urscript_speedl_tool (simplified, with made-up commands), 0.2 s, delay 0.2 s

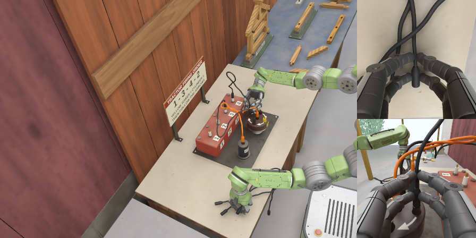R 170 1271 1214, -40 1 -92, -92 -2 40, 0, tips 19 -7 148, 18 10 149, -18 10 145, -18 -11 146. L 57 1416 733, 0 100 0, 80 0 -60, 1, tips 19 6 147, 18 -11 147, -18 -14 146, -18 12 146. Base. Camera 1423, -12 73 68, 99 16 0

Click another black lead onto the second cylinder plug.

right: speedl(in_tool([-0.014, -0.004, -0.007, 0.00, 0.00, 0.00]), a=5)
right: rq_move(255)
right: set_thumb([0.000, -0.013, 0.005])
right: set_index([0.000, 0.015, 0.005])
right: set_middle([0.000, 0.009, 0.003])
right: set_ring([0.000, -0.010, 0.002])
left: speedl(in_tool([0.000, 0.000, 0.000, 0.00, 0.00, 0.00]), a=5)
left: rq_move(255)
left: set_thumb([0.000, 0.000, 0.000])
left: set_index([0.000, 0.000, 0.000])
left: set_middle([0.000, 0.000, 0.000])
left: set_ring([0.000, 0.000, 0.000])
set_base([0.000, 0.000, 0.00])
